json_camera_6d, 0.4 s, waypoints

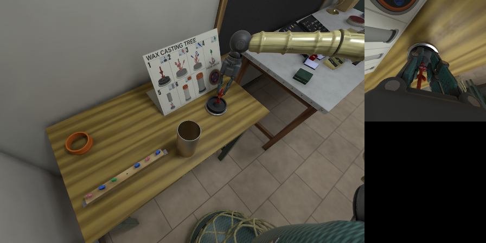R 207 -168 843, -16 71 69, 91 37 -17, 20. Base. Camera 707, 6 -53 -85
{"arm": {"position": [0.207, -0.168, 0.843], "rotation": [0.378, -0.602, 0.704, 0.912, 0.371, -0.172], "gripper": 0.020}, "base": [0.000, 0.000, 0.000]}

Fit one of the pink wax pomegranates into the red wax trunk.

{"arm": {"position": [0.206, -0.157, 0.846], "rotation": [0.380, -0.598, 0.706, 0.908, 0.388, -0.160], "gripper": 0.015}, "base": [0.000, 0.000, 0.000]}
